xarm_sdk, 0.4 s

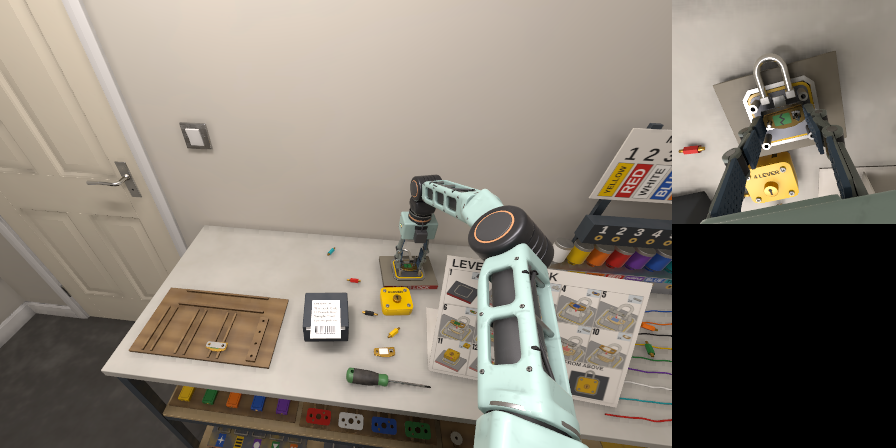R 706 -1 60, 0 1 -100, 14 -99 -1, 54. Base. Camera 5 146 773, 77 10 -63, 13 -99 0
arm.set_servo_cartesian([705.7, -0.9, 60.3, -179.6, 0.0, 8.0])
arm.set_gripper_position(335)
base.move(0.0, 0.0, 0.0)

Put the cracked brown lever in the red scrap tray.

arm.set_servo_cartesian([704.1, 0.0, 77.3, -179.6, -0.1, 8.0])
arm.set_gripper_position(296)
base.move(0.1, 0.0, 0.0)
